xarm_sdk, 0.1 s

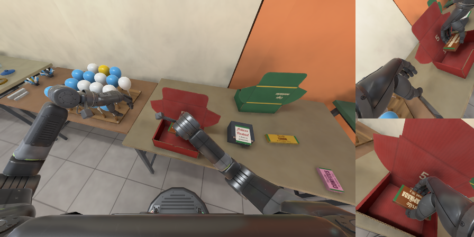R 419 -9 124, 6 18 -98, 96 -29 0, 54, tips 16 10 124, 21 79 126, 4 79 125, -12 78 122, -28 80 109. L 466 251 212, 17 -17 -97, -66 71 -24, 42, tips 15 -18 125, 21 -75 125, 4 -75 125, -12 -76 122, -28 -78 109. Base. Head 0 50. Camera 77 1 632, 63 0 -78, 0 -100 0
right.set_servo_cartesian([418.7, -9.2, 124.3, 179.9, -10.9, 72.9])
right.set_gripper_position(475)
right.move_thumb(15.7, 10.0, 124.2)
right.move_index(21.0, 78.6, 125.5)
right.move_middle(3.8, 78.6, 125.3)
right.move_ring(-12.2, 78.3, 121.7)
right.move_little(-27.5, 80.3, 109.4)
left.set_servo_cartesian([465.7, 250.9, 212.2, -166.2, 0.3, -137.1])
left.set_gripper_position(372)
left.move_thumb(15.2, -18.4, 124.6)
left.move_index(21.1, -75.5, 125.4)
left.move_middle(3.9, -75.3, 125.3)
left.move_ring(-12.2, -75.9, 121.9)
left.move_little(-27.7, -77.9, 109.4)
base.move(0.0, 0.0, 0.0)
head.move(-0.1, 50.0)

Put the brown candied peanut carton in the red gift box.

right.set_servo_cartesian([418.4, -9.9, 92.2, 179.9, -10.9, 72.7])
right.set_gripper_position(343)
right.move_thumb(15.6, 18.7, 124.1)
right.move_index(20.9, 73.8, 124.8)
right.move_middle(3.9, 75.5, 124.7)
right.move_ring(-11.7, 77.7, 121.4)
right.move_little(-27.5, 80.5, 109.4)
left.set_gripper_position(373)
left.move_thumb(15.3, -18.2, 124.7)
left.move_index(20.8, -75.9, 125.4)
left.move_middle(3.9, -75.2, 125.3)
left.move_ring(-12.2, -75.7, 121.8)
left.move_little(-27.6, -77.7, 109.4)
base.move(0.0, 0.2, 0.0)
head.move(0.0, 49.9)
